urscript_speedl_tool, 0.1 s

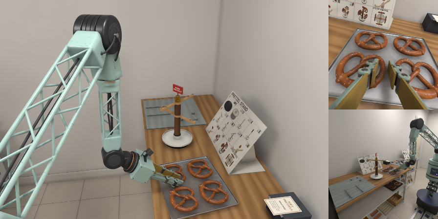R 43 829 866, 77 60 21, 27 -1 -96, 29. Base. Camera 862, -1 47 88, 100 2 0

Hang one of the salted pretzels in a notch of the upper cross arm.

speedl(in_tool([0.000, 0.000, 0.000, 0.00, 0.00, 0.00]), a=5)
rq_move(213)
set_base([0.000, 0.000, 0.00])
